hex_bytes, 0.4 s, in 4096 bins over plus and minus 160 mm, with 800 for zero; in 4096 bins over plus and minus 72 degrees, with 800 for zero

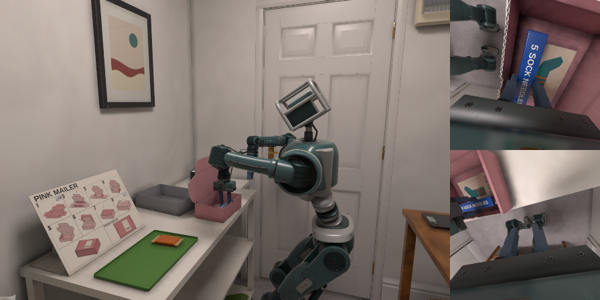R 141 422 1575, -10 97 -24, 40 26 88, 30. L 0 523 1419, 5 100 -2, -91 5 41, 31. Base. Camera 574, 0 17 99, 100 1 0

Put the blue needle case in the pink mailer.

800800800800800800B9E7FD8139367F58087FFBD9800800800
